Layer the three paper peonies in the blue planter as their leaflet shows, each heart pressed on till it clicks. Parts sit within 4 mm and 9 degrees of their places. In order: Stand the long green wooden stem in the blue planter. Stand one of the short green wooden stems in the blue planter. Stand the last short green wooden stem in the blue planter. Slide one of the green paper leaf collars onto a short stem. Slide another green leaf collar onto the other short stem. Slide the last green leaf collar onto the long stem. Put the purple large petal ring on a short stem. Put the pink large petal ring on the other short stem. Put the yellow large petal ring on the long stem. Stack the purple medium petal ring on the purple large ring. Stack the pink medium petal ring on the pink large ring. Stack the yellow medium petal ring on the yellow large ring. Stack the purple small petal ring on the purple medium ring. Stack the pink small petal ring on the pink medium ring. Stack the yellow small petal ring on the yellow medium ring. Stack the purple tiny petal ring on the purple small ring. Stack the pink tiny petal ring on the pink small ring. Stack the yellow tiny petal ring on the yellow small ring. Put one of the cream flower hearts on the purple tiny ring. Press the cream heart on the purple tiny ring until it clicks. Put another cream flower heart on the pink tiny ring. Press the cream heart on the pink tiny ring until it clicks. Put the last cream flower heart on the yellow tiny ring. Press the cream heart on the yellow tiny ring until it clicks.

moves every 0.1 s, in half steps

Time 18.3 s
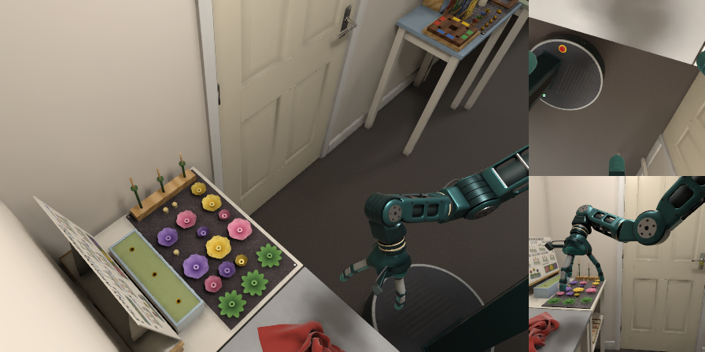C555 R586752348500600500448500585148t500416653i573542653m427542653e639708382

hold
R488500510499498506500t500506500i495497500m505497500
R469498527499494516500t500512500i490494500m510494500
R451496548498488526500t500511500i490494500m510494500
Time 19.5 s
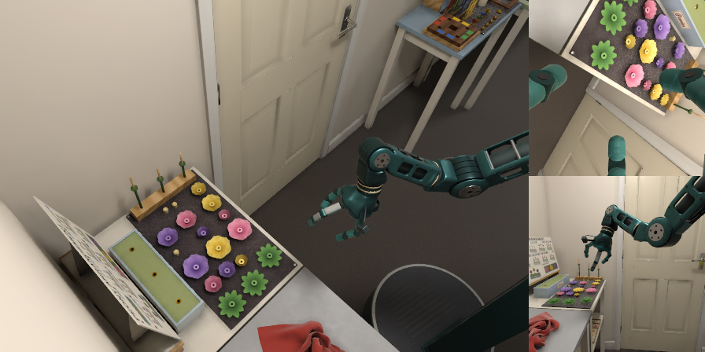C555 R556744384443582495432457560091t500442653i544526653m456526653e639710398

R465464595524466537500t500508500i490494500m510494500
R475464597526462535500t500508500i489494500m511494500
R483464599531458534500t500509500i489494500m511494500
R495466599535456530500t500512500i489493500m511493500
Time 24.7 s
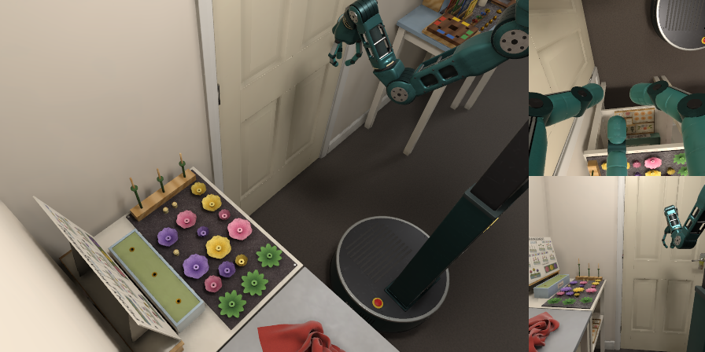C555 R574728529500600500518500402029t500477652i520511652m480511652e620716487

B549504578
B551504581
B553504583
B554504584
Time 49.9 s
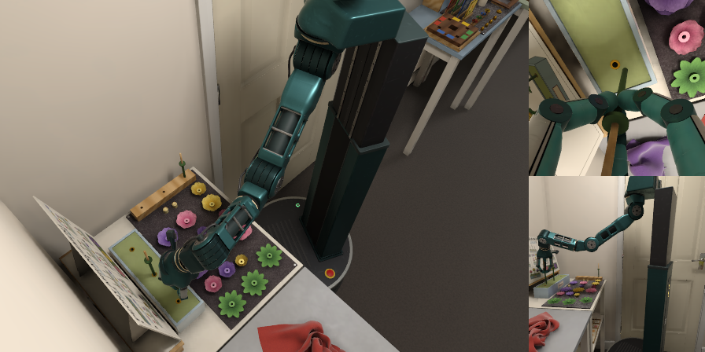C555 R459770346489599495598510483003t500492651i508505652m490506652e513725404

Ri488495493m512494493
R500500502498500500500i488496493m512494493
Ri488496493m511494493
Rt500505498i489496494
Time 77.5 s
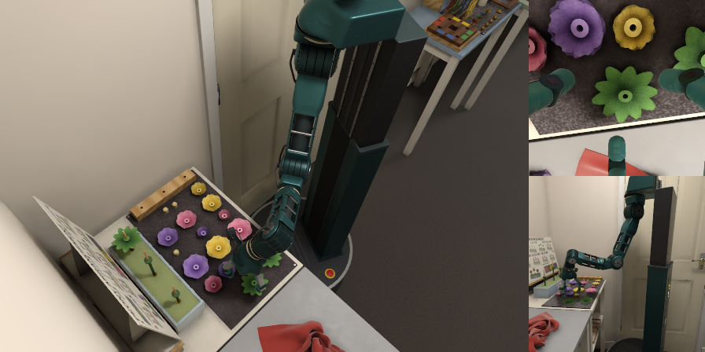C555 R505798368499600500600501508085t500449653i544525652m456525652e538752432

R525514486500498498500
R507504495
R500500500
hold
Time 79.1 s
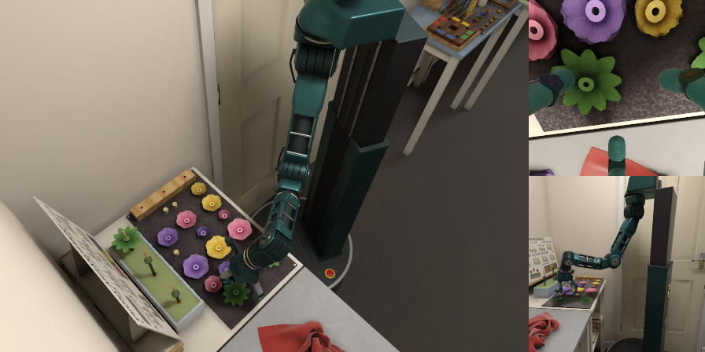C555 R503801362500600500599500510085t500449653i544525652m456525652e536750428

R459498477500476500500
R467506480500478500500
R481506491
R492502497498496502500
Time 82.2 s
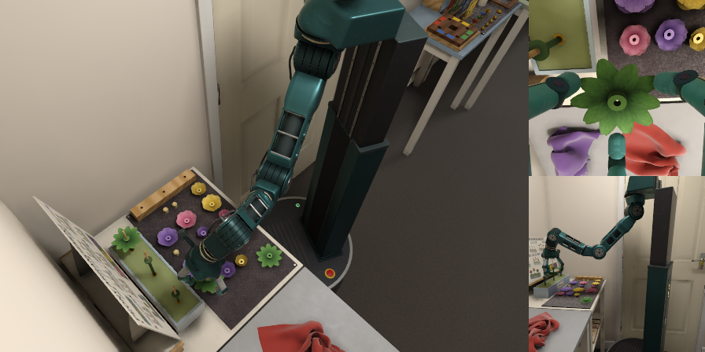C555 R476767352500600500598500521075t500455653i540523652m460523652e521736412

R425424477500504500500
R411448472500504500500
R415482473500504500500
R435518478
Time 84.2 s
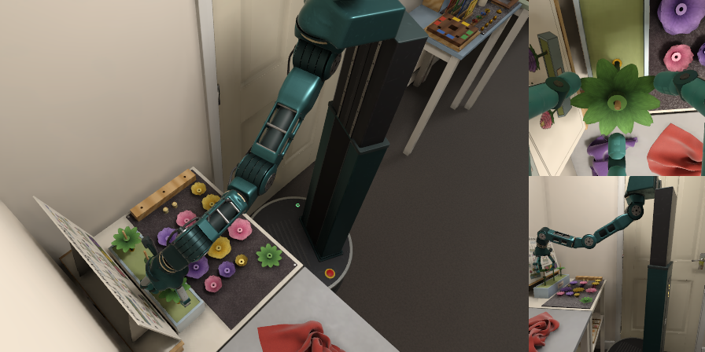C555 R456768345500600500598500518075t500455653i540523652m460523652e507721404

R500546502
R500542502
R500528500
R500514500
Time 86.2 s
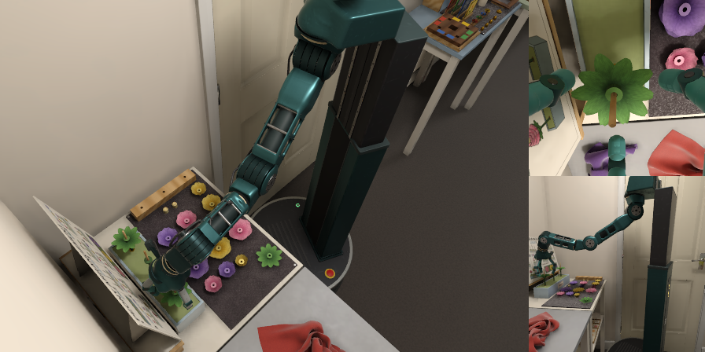C555 R457772346500600500598501518085t500449653i544525653m456525653e509724405

R560478561500506500500
R575498572500506498500
R581514569502506498500
R583530561502506498500
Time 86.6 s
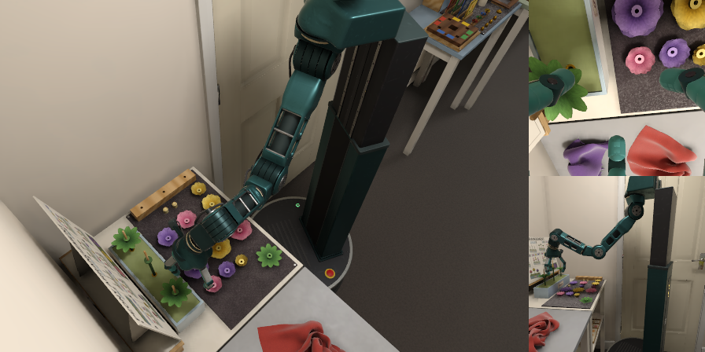C555 R471770360499600499599501514086t500449653i545526653m456525653e518739416

R582540555502506498500
R582546553502506498500
R584548551502506498500
R583550549500506498500
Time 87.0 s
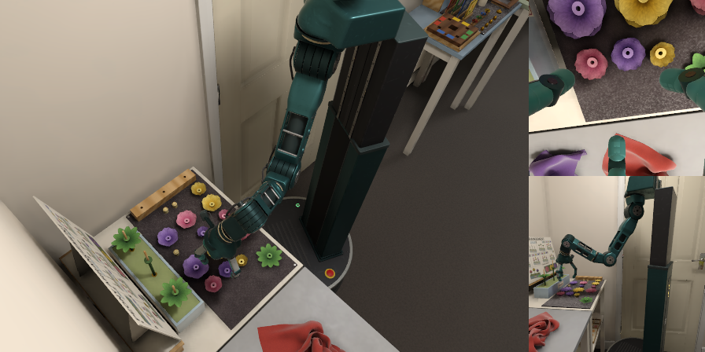C555 R489779371500600500600500509086t500449653i545526653m456525653e530750428

R581550547500506498500
R582552545502506498500
R582552545502506500500
R580554544500506500500
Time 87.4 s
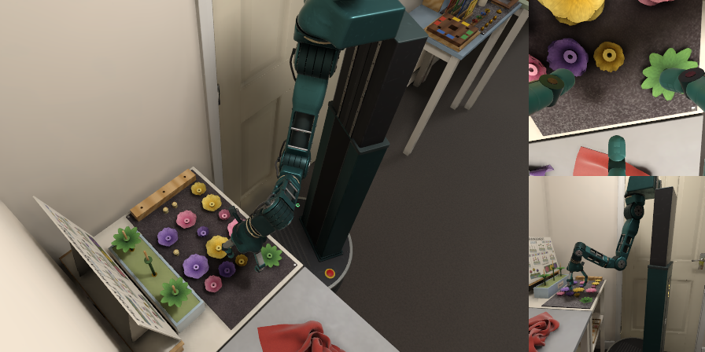C555 R504789379500600500600500505086t500449653i545526653m456525653e539756441

R576552542500506498500
R563546533500504498500
R547538524
R526522513500502498500
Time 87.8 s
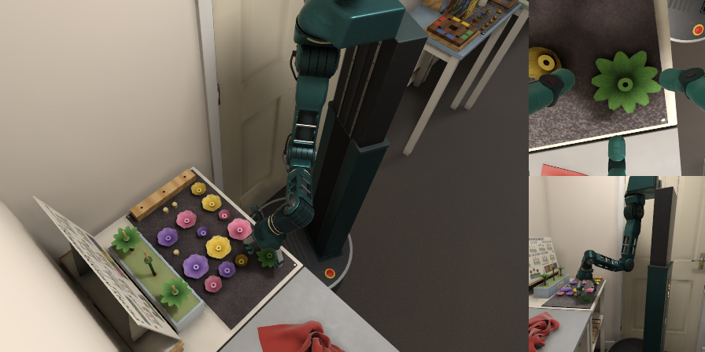C555 R520800388499600500600501502086t500449653i545526653m456525653e544758452

R510508504
hold
hold
R498524500
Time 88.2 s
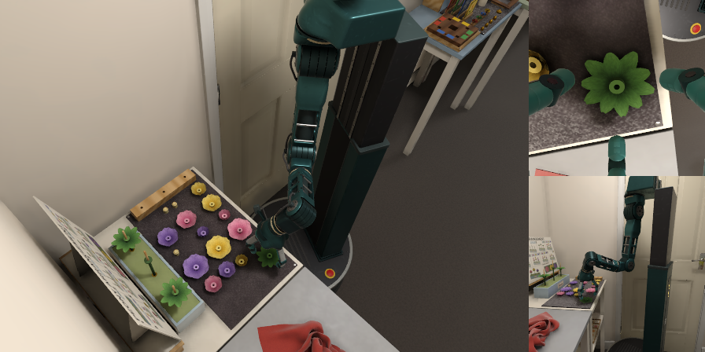C555 R521801388500600500600500501086t500449653i545526653m456525653e544758453

R498544502
R498544502
R498530500
R500516500
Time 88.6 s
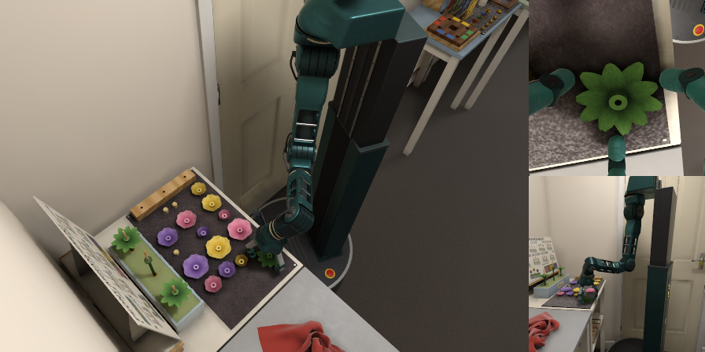C555 R521809388500600500600500501086t500449653i545526653m456525653e544758454

hold
hold
Rt500503500i498499500m502499500
Rt500505500i496498500m504497500
hold
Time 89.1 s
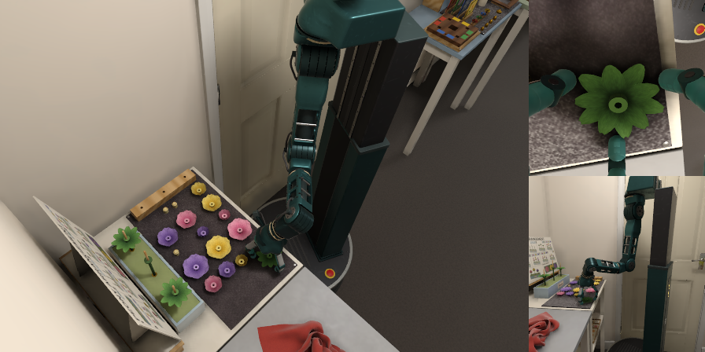C555 R521810388500600500600500501083t500451653i543525653m457525652e544758454

Rt500505500i496497500m504498500
Rt500505500i500500499m504498500
Rm504498500
Ri497498500
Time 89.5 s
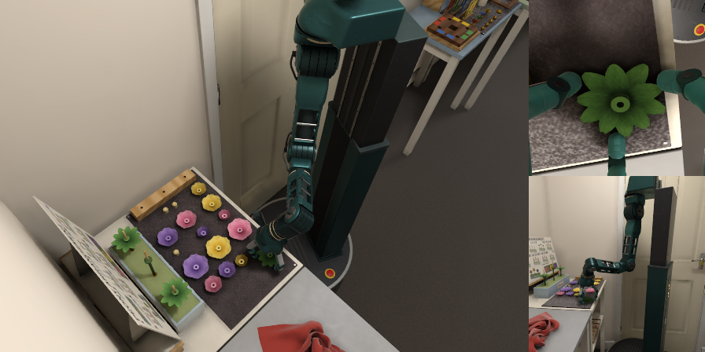C555 R521810388500600500600500501077t500455653i542524652m460523652e544758454

R500502500502500500500t500504499i493496500m505497499
R498498500
R489476496t500505499i492495499m506497499
R475450492
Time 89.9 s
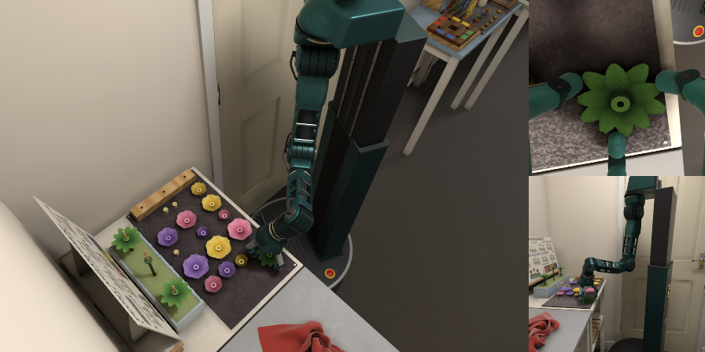C555 R520808388500600501600500501074t500457652i541524653m461522652e544758453

R454432486500502500500
R434424482
R421420478500502500500
R419420478500502502500
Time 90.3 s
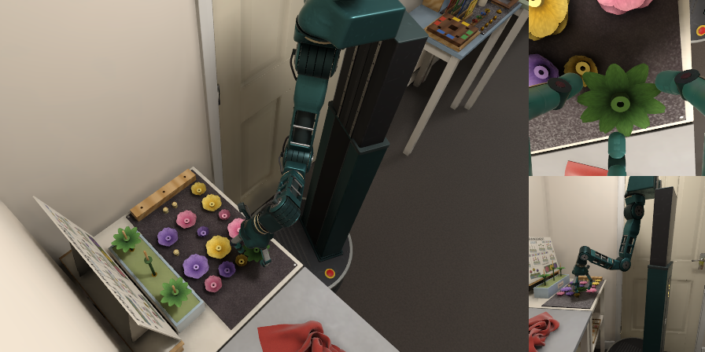C555 R510794385500600500600500500074t500457652i541524652m461522652e540757445

R419422478500504502500
R417422477
R417424477500502500500
R415424477502502500500
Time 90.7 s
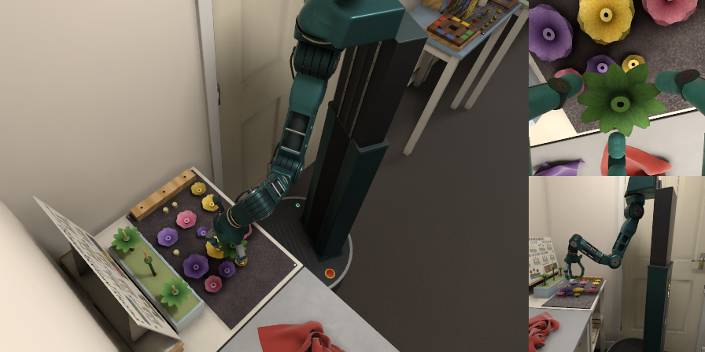C555 R490776380500600500600500498074t500457652i541524652m461522652e530751432

R415426475500504500500
R413428475
R411430476500502502500
R409434476500502502500
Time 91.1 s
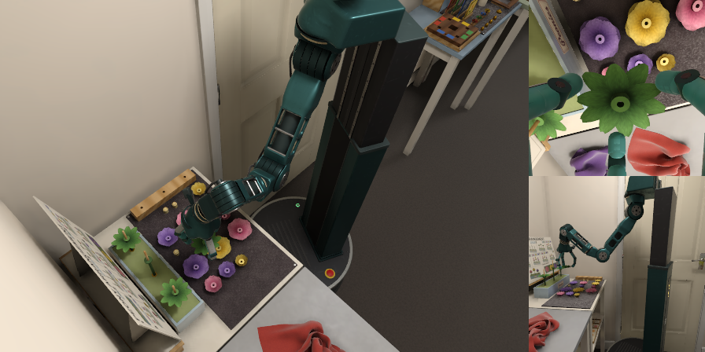C555 R474762376501600500600499496074t500457652i541524652m461522652e517741420

R405442473500504502500
R399452472
R396470470500502500500
R394490469500502502500
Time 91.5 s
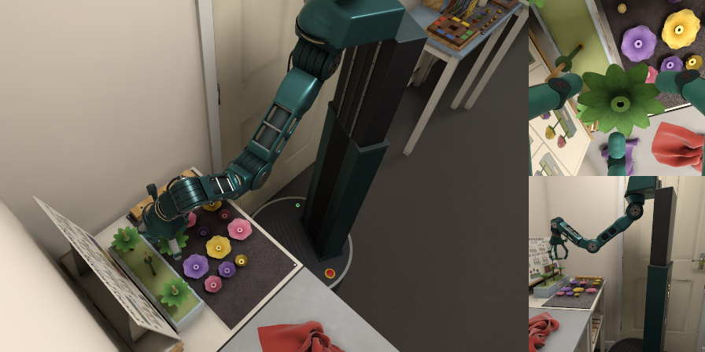C555 R450750369501600501600499494074t500457652i541524652m461522652e503726412

R409506474498502502500
R432516482498502502500
R463512490
hold
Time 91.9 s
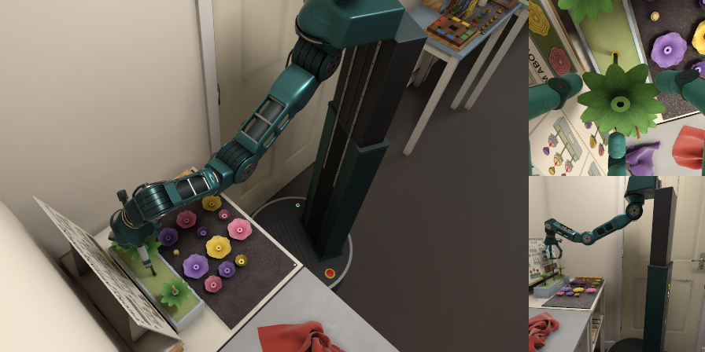C555 R435752365501600501600499492074t500457652i541524652m461522652e494716410

hold
hold
hold
R498506498
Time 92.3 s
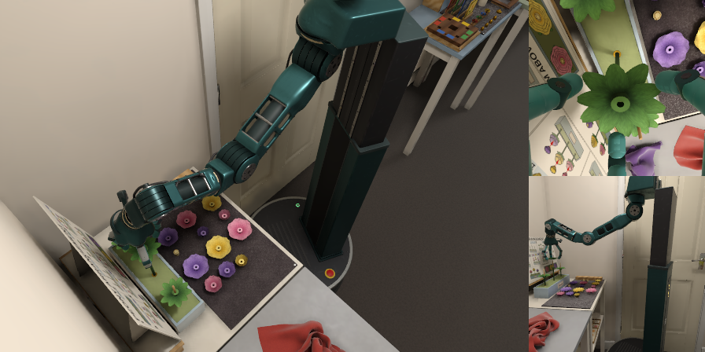C555 R435752365500600500600500492074t500457652i541524652m461522652e495716410

R497512495
R498514498m506498499
R500512500m506498499
R500508500m506498499
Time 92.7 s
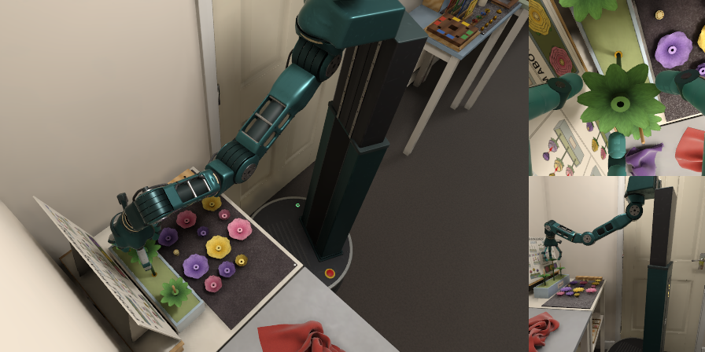C555 R435755365500600500600500492074t500457652i541524652m461522652e495717410

Rm506498499
Rm506498499
Rm506498499
R500502500m506498499
R500516500m506498499
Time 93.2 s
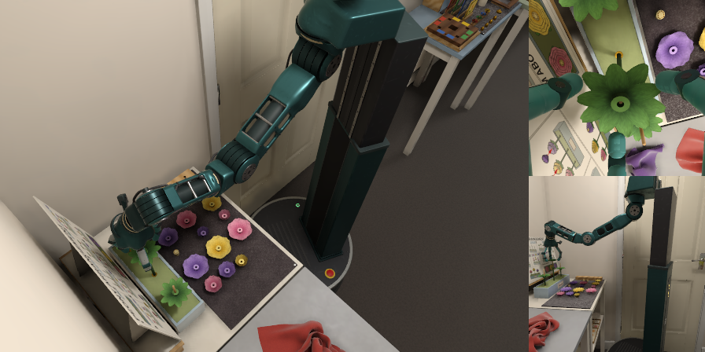C555 R435755365500600500600500492074t500457652i541524652m461522652e495717410

R500530500m506498499
R500542502m506498499
R500546500m506498499
R500542500m506498499
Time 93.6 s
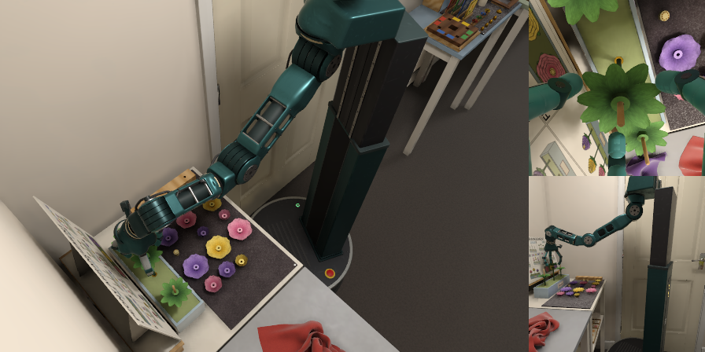C555 R435763365500600500600500492074t500457652i541524652m461522652e496719411

R500530500m506498499
R500514500m506498499
Rm506498499
Rm506498499
Rm506498499
Rt500503500i495497500m505499500
R500500500t500501500i498499500m502500500
Rt500499500i501500500m499500500
Rt500499500i501501500m499501500
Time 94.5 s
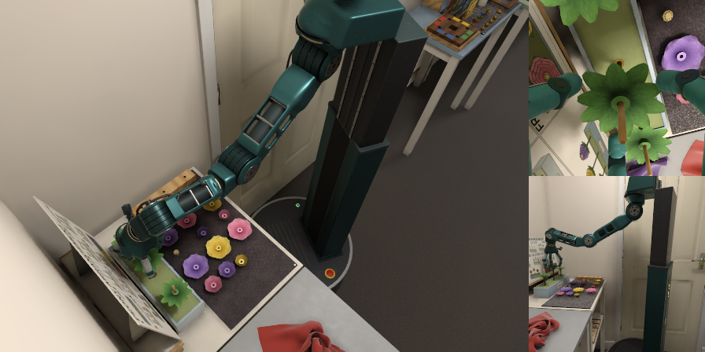C555 R435767365500600500600500492076t500456653i542524653m460523652e496720411

Rt500498500i502501500m498501500
Rt500497500i502501500m498501500
Rt500496500i503502500m497502500
Rt500496500i501501500
Ri499500500
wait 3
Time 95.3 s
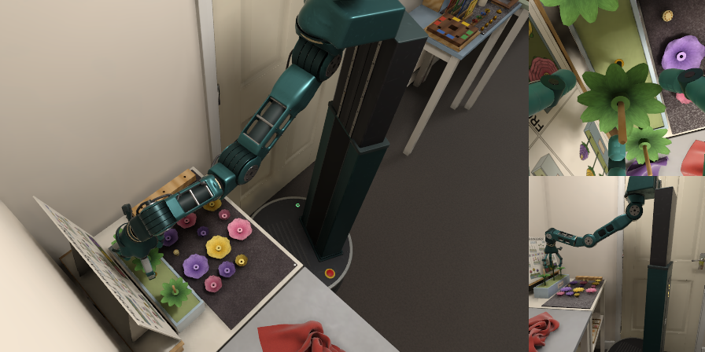C555 R435767365500600500600500492084t500450653i544525653m457525652e496720411

R503478505500502500500i499499500
R512456512500506500500
R536458537500512500500
R559478559500518500500
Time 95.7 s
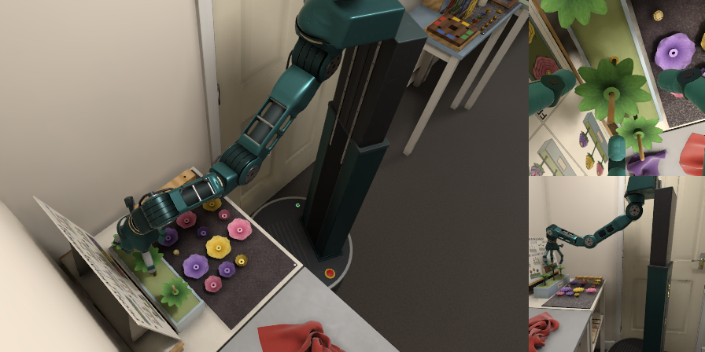C555 R438761368500600500599500488083t500450653i543525653m457525652e498723413

R570508565500520500500t500501500
R572534555502520498500
R563564535503520496500
R552586517502522498500
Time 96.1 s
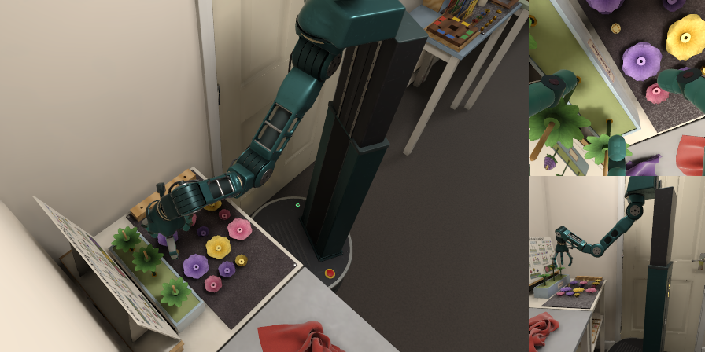C555 R451764378499600499597501475083t500451653i543525653m457525652e508737420

R542598503502522498500
R535600496500520500500
R530598491500520500500
R528596489500520500500
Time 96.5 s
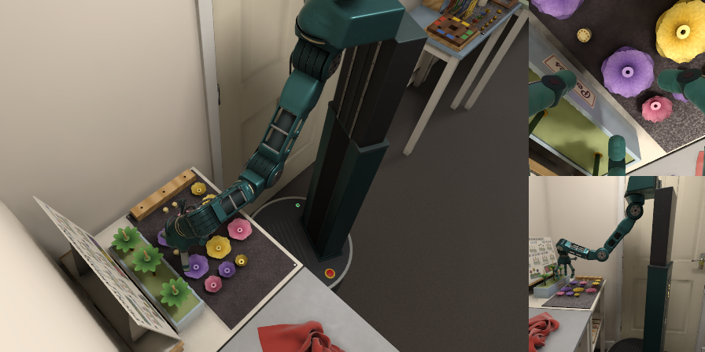C555 R460787379500600500591500459083t500451653i543525653m457525652e515742423

R520582487500516500500
R514564490500512500500
R507534495
hold
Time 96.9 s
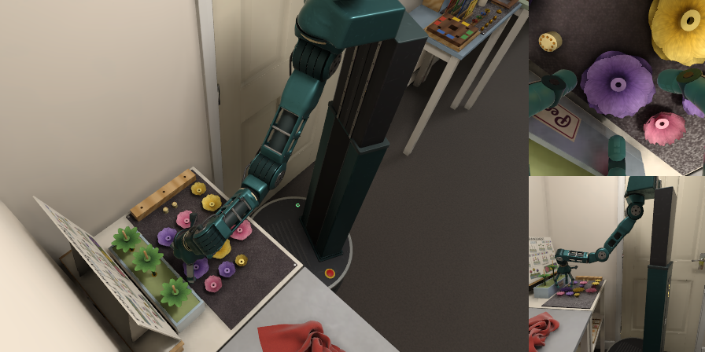C555 R463801377500600501587500450083t500451653i543525653m457525652e516742422

R500500500
hold
R500500500
R500502500
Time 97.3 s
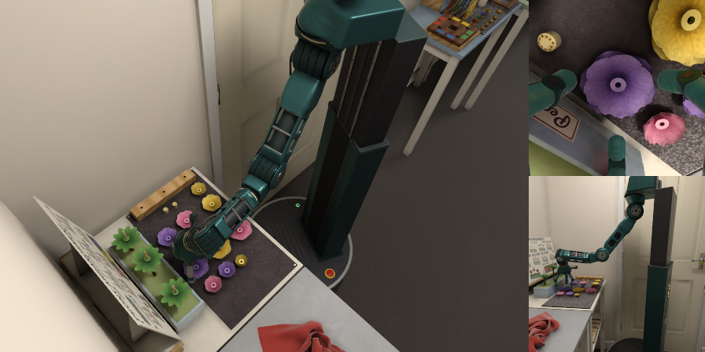C555 R463801377500600500587500451083t500451653i543525653m457525652e516742422

R500516500
R502532502
R502534502
R500526500498500500500
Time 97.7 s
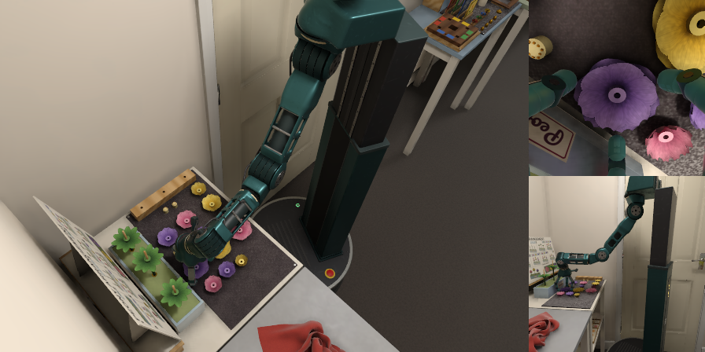C555 R464807377500600500587500451083t500451653i543525653m457525652e516742422

R500514500
hold
hold
hold
R500500500t500505500i496497500m504498500
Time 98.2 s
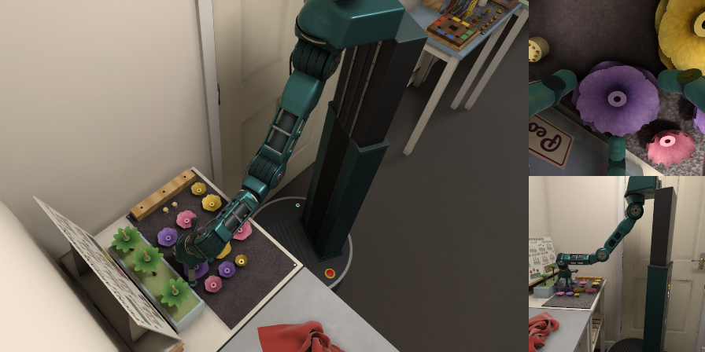C555 R464808377500600500587500451083t500451653i543525653m457525652e516742422

hold
Rt500505500i496497500m504498500
Rt500505500i495497500m504498500
Rm504498500
Rt500501500i499499500m501500500
Rt500504499i495497499m505497499
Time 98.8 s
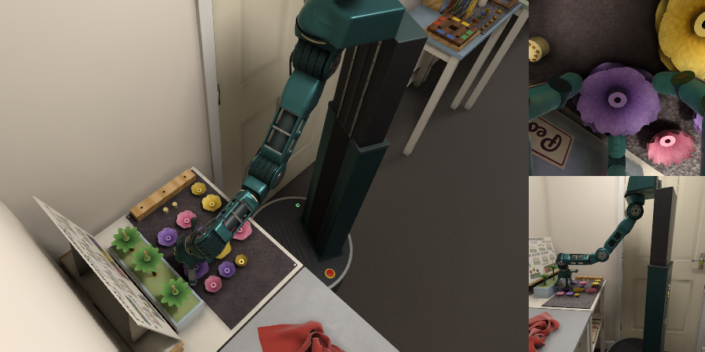C555 R464808377500600500587500451072t500457653i539522653m461523652e516742422

Rt500508498i490494497m509495498
R498486502t500509498i489494497m510494498
R495462505
R488436512500496500500
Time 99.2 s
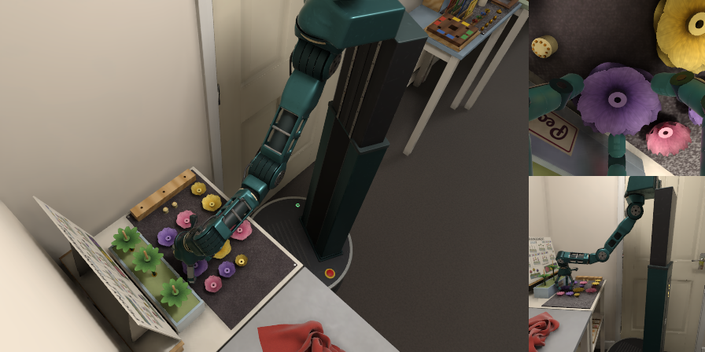C555 R463803377500600499587500451069t500458652i537522652m462522652e516743423

R476416522500492500500
R467406529500490500500
R462404530502490498500
R458406529502490498500
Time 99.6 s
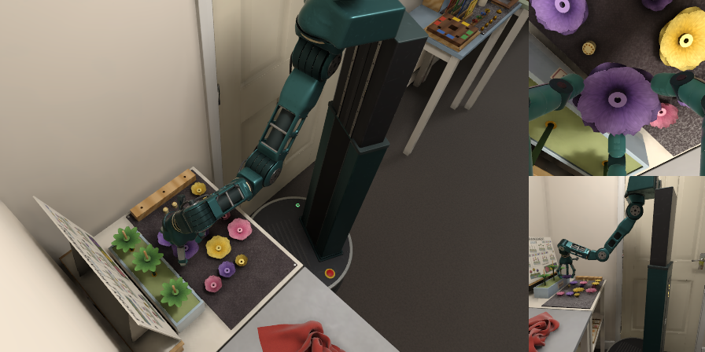C555 R456783383500600500590500457069t500458652i537522652m462522652e513743425

R453408526500490500500
R447412523500490500500
R440414520500490500500
R427428512502488500500
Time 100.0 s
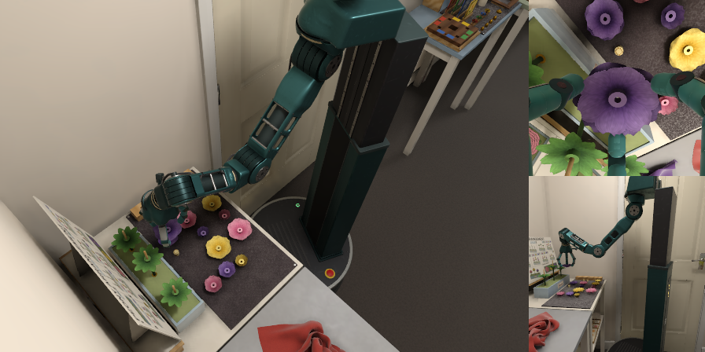C555 R444765388500600499593500464069t500458652i537522652m462522652e504737424

R414446503502488500500
R404468493500490500500
R397488486500490500500
R406502482500492502500
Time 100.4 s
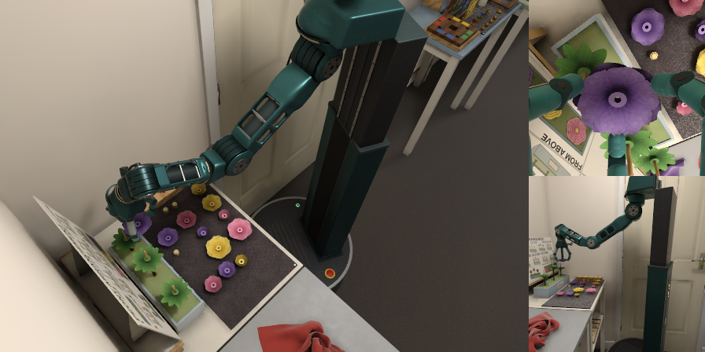C555 R424759386501600501596499472069t500458652i537522652m462522652e491724421

R426512483498494502500
R453514490498496502500
hold
hold
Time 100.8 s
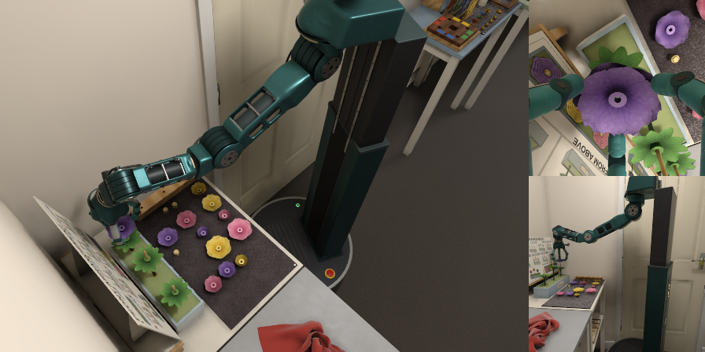C555 R415761385501600500597499474069t500458652i537522652m462522652e484713419

hold
R500502500500500502500
hold
R500502498
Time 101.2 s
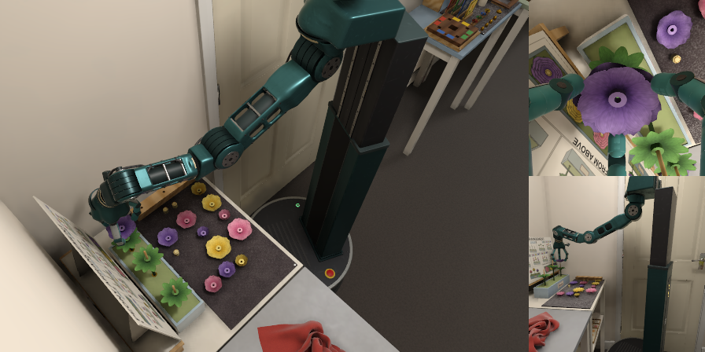C555 R415761385500600500597500474069t500458652i537522652m462522652e484714419

R500504498
R500508498
R500512498
R500510500
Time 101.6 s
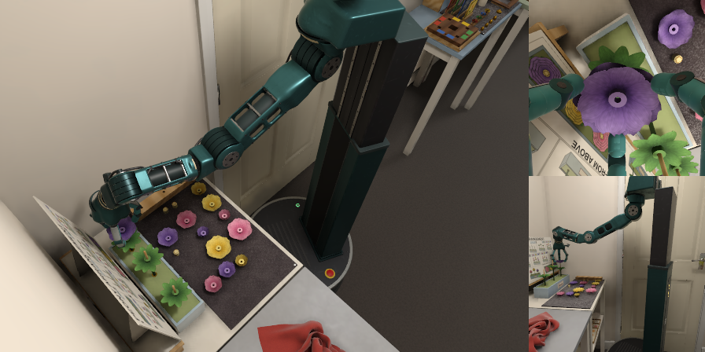C555 R415763384500600500597500474069t500458652i537522652m462522652e485714419

hold
hold
hold
R500512500
R500526500
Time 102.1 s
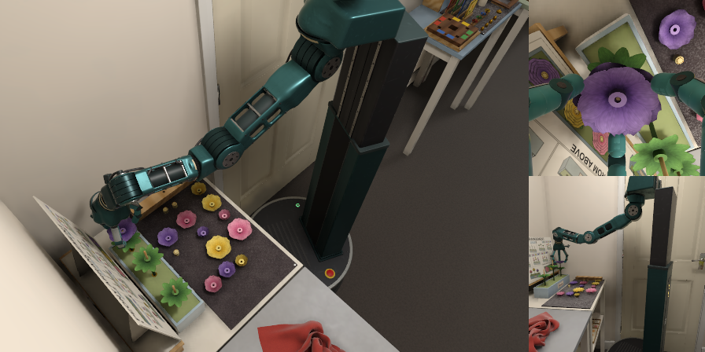C555 R415764384500600500597500474069t500458652i537522652m462522652e485715419

R500538500
R500540500
R500536500
R500524500
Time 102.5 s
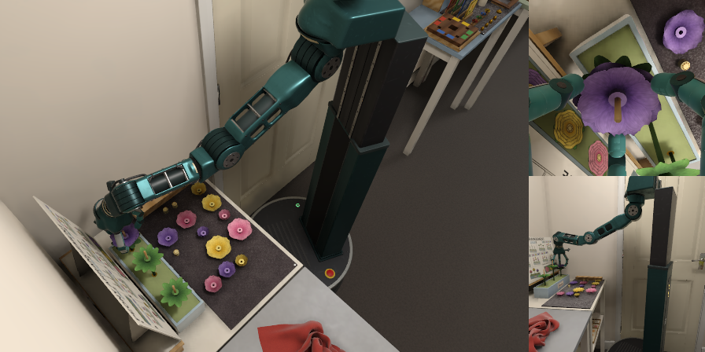C555 R415773384500600500597500474069t500458652i537522652m462522652e485716420

R500512500
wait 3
Rt500504499i495497499m505497499
Rt500499500i499500500m501500500
Ri501500500m499501500
Rt500499500i501501500m498501500
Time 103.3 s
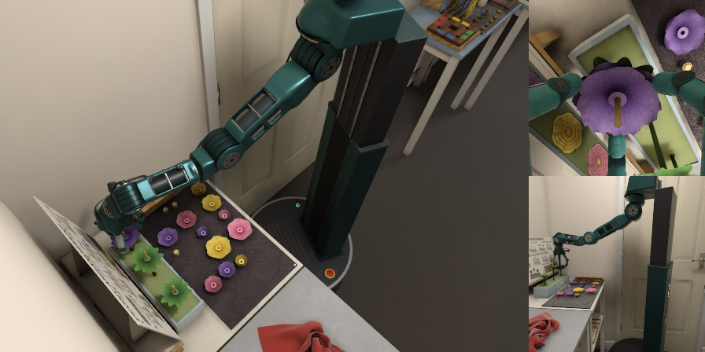C555 R415774384500600500597500474073t500456653i539522652m461522652e485716420

R498500500t500498500i502501500m498501500
Rt500497500i502501500m498501500
Rt500495500i504502500m496502500
Ri503501500m498501500
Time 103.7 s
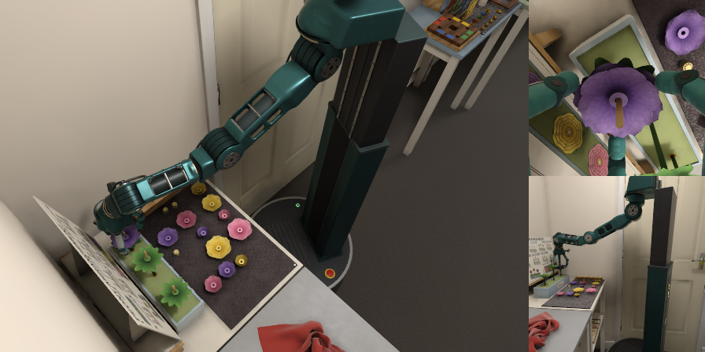C555 R415774384500600500597500474079t500452652i542524652m458524652e485715420

hold
hold
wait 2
R505476505500498500500
R512456512
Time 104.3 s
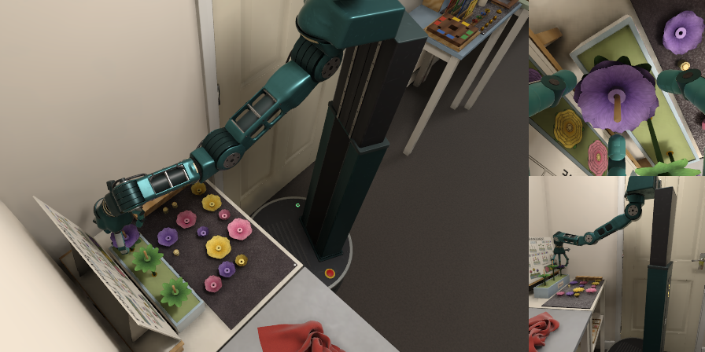C555 R416770385500600500597500475081t500451652i542524652m458524652e485716420

R531460532500498500500
R550476551500496498500
R569494561500494498500
R579510558500494498500
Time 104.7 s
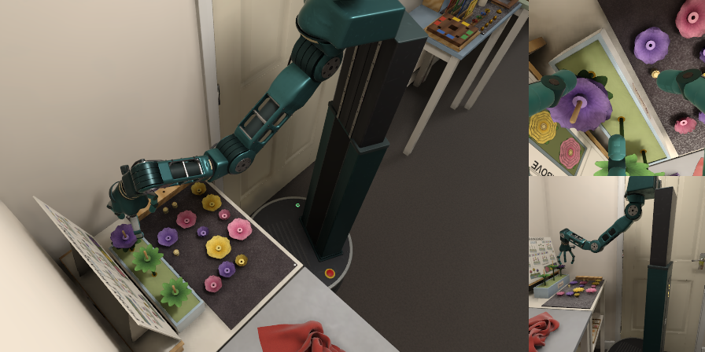C555 R427766395500600499598500478081t500451652i542524652m458524652e493730427

R587526550502494498500
R591536538502494498500
R594542529500494498500
R595544525500494498500
